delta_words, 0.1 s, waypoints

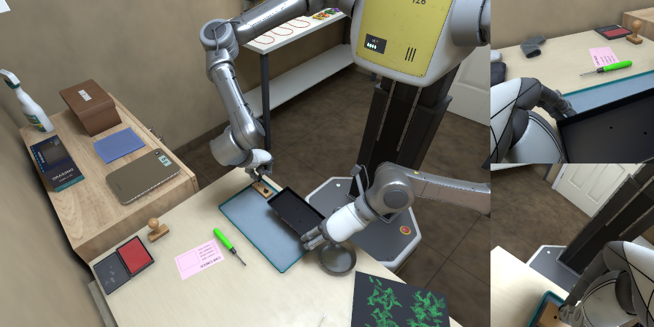R -18 719 667, -1 100 -1, 77 1 63, 0, tips 18 45 133, 18 59 134, 7 49 68, -11 47 60. L 143 718 456, -26 89 38, 77 -4 63, 82, tips 11 -2 134, 26 -100 136, 7 -101 135, -11 -47 60. Base. Camera 777, -6 70 71, 100 8 0

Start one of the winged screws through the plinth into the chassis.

R right 4 up 17 near 5 tipaway 0t500509496i502493497m500500500r500500500 L right 0 tipnear 1 close 14t501468498i499515501m500515499r500501500 B500500500
